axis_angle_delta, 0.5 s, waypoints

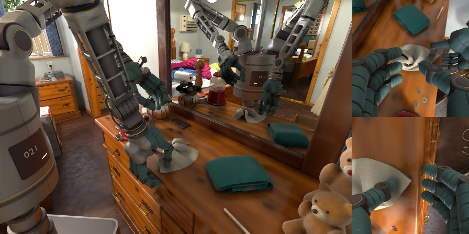R 624 88 11, 25 23 -94, -67 -66 -34, 57, tips 0 -44 232, 37 41 234, 0 41 234, -37 41 234. L 589 294 241, 64 -37 -67, -49 -87 0, 38, tips 0 35 232, 37 -32 234, 0 -32 234, -37 -32 234. Camera 748 -548 562, -7 90 -42, 100 7 -1

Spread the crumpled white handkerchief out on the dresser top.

right position: -0.4 -0.6 -1.0; rotation: 0.74 -0.67 0.02 9.3; gripper: 5.2; thumb: 0.0 0.4 0.0; index: 0.0 0.1 0.0; middle: 0.0 0.0 0.0; ring: 0.0 -0.1 0.0
left position: 0.0 0.0 0.0; rotation: 0.70 -0.05 0.71 0.2; gripper: 3.9; thumb: 0.0 0.1 0.0; index: 0.0 0.0 0.0; middle: 0.0 0.0 0.0; ring: 0.0 0.0 0.0
